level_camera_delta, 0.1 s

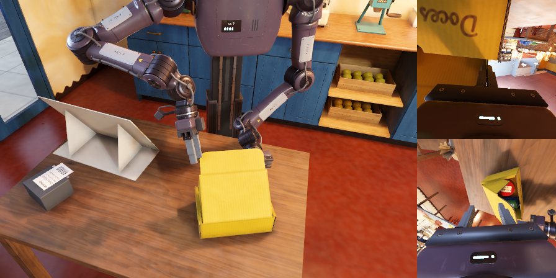R -34 592 638, 21 85 -49, 19 45 87, 54. L 190 728 665, 13 8 -99, 99 3 14, 2. Base. Camera 844, 0 63 77, 100 -1 0

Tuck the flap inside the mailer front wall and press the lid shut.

R530496494508490514500 L500501499501501501499 B500500500
